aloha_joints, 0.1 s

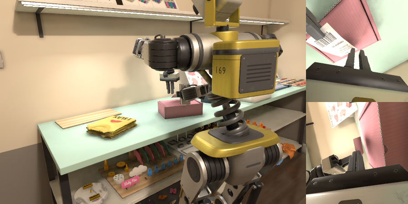R joints 57 17 -99 111 -21 -115 11, 463 -69 134, 93 -31 -21, -19 7 -98, 0. L joints 95 -3 -109 51 105 -69 -1, 559 -45 133, 11 -11 -99, 80 60 2, 14. Torso joints 439. Base. Camera -575 496 387, 91 -34 -24, -36 -93 -4
[1.662, -0.054, -1.911, 0.896, 1.841, -1.208, -0.017, 0.12, 0.997, 0.296, -1.722, 1.931, -0.361, -1.999, 0.191, 0.00, 0.439, 0.000, 0.000, 0.000]

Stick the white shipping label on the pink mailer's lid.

[1.604, -0.181, -1.897, 0.740, 1.823, -1.216, -0.038, 0.12, 0.955, 0.273, -1.744, 1.862, -0.389, -1.974, 0.226, 0.00, 0.439, 0.000, 0.000, 0.000]
